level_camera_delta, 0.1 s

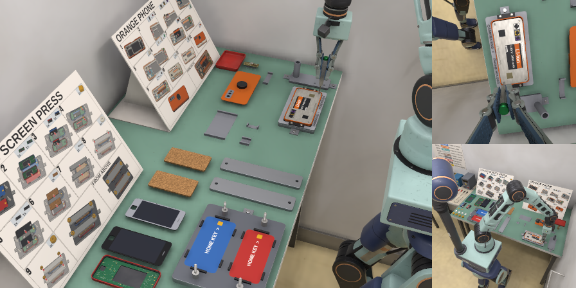R 326 837 1321, -2 100 -1, -97 -2 22, 11. Base. Camera 933, 1 64 76, 100 -2 0

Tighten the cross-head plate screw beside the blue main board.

R499495499500499500489
